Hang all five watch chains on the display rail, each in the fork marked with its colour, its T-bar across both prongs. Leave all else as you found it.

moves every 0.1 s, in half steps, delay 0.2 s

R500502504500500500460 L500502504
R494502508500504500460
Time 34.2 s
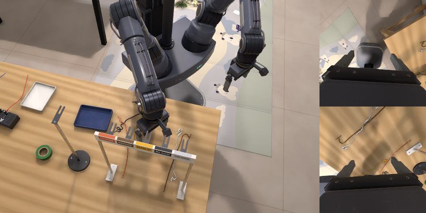C558 R507744371500600500424500435110e482658445 L594739432500600500424500435110e596659511

R486502514500512500460
R477504519500528500500
R469506519500548500460
R465508519500564500460
R463508521500570500460
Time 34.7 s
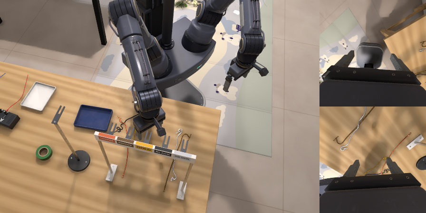C558 R501745374500600500410500457060e481658448 L594739432500600500424500435110e596659511

R463508523500570500461
R463508525500568500500
R463508527500570500500
R463508527500570502500
R463508529500570502500
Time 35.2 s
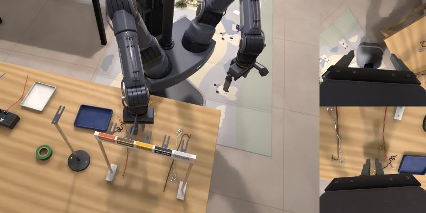C558 R493747379501600500401501513014e478657454 L594739432500600500424500435110e596659511

R463510529500570500500
R465510531500570500500
R465510533500570500500
R467510533500568500500
R467512535500570500500
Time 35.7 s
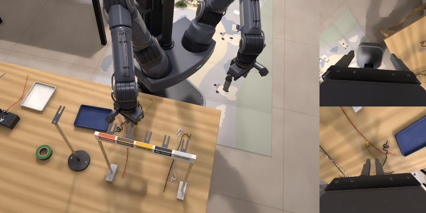C558 R483750386500600500428500569014e475656460 L594739432500600500424500435110e596659511

R469514537500572500500
R471512537500570500500
R475514535500568500500
R475514537500570500500
R477516535500570502500
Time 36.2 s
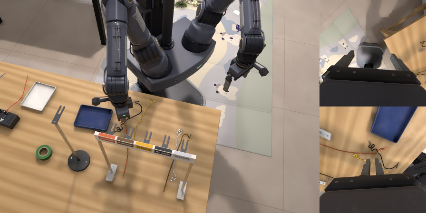C558 R474753395500600500489500599014e473655466 L594739432500600500424500435110e596659511

R479518535500570502500
R481520535500570500500
R483520535500570500500
R487522530500570500500
R491524528500568500500
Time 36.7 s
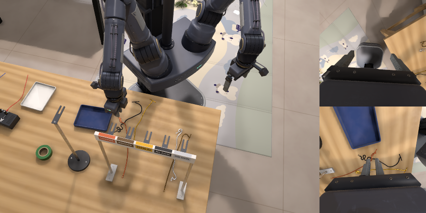C558 R469758402500600500545500589014e473655471 L594739432500600500424500435110e596659511

R493530524498556500500
R493536520500542500500
R494534514500524500500
R496524508500510500500
R500512506
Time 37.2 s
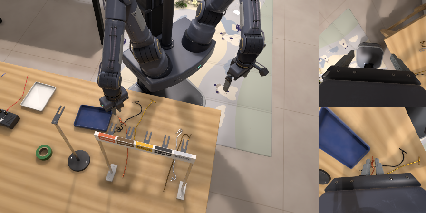C558 R467766407500600500579500561014e474655469 L594739432500600500424500435110e596659511

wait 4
R500500504
R500500506
hold
hold
hold
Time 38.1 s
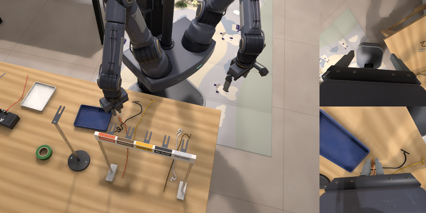C558 R467767407500600500579500561014e475655468 L594739432500600500424500435110e596659511

R500508504
R500518504
R500526504500502500500
R502528504
R502522504
R500514504
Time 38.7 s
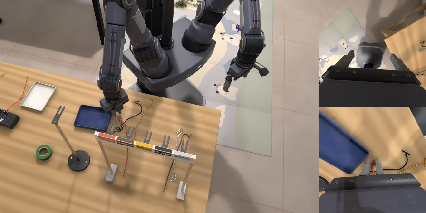C558 R467771407500600500580500560014e475655464 L594739432500600500424500435110e596659511

hold
hold
hold
R500502504500500502486
hold
hold
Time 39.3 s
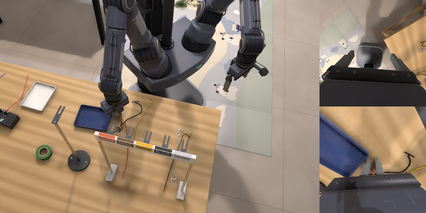C558 R467774408500600500580500560014e475655462 L594739432500600500424500435110e596659511

hold
hold
hold
hold
hold
